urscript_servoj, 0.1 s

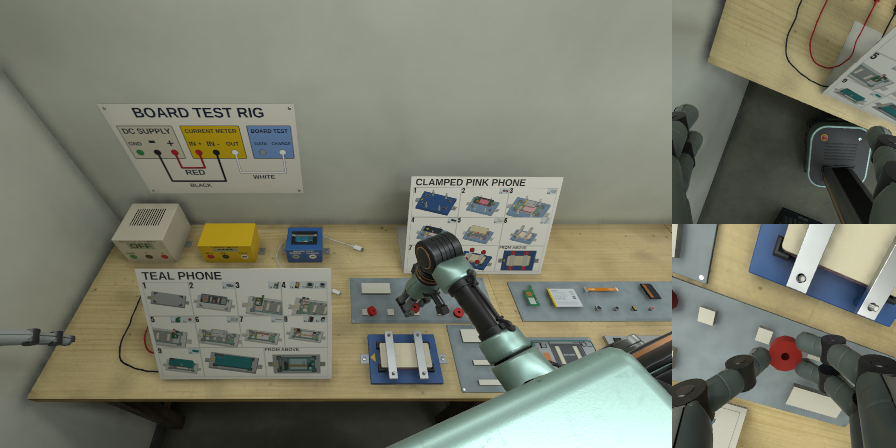R joints -3 21 98 21 -94 -91, 404 -344 84, 0 0 -100, -7 100 0, 18, tips 0 -19 145, 12 17 146, -12 16 146. L joints 11 49 113 52 -105 108, 466 407 310, 17 0 -98, 0 -100 0, 126, tips 0 75 145, 12 -74 147, -12 -74 147. Torso joints 879. Base. Head -20 49. Camera 126 -27 833, 61 -22 -76, -34 -94 0
servoj([-0.0508, 0.3592, 1.7096, 0.3643, -1.6444, -1.5868]) # right
rq_move(218) # right
set_thumb([0.000, -0.019, 0.145]) # right
set_index([0.012, 0.017, 0.146]) # right
set_middle([-0.012, 0.016, 0.146]) # right
servoj([0.1840, 0.8617, 1.9749, 0.9057, -1.8358, 1.8849]) # left
rq_move(0) # left
set_thumb([0.000, 0.075, 0.145]) # left
set_index([0.012, -0.074, 0.147]) # left
set_middle([-0.012, -0.074, 0.147]) # left
set_torso([0.879])
set_base([0.000, 0.000, 0.0000])
set_head([-0.3474, 0.8562])

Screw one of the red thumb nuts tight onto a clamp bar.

servoj([-0.0846, 0.2665, 1.7857, 0.2741, -1.6895, -2.0392]) # right
rq_move(249) # right
set_thumb([0.000, -0.009, 0.141]) # right
set_index([0.012, 0.009, 0.144]) # right
set_middle([-0.012, 0.008, 0.144]) # right
set_base([0.000, 0.000, 0.0001])
set_head([-0.3452, 0.8573])
